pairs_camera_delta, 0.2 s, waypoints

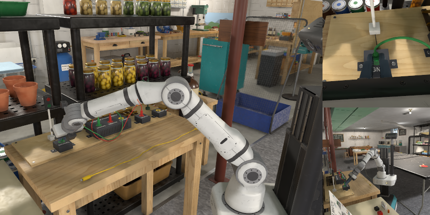R -423 127 1126, -51 45 73, 72 -24 65, 11. Base. Camera 592, 3 -93 -35

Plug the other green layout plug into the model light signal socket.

position x=-1 y=+11 z=+4 rotation rx=-0.5 ry=+0.3 rz=-0.7 grip=-11
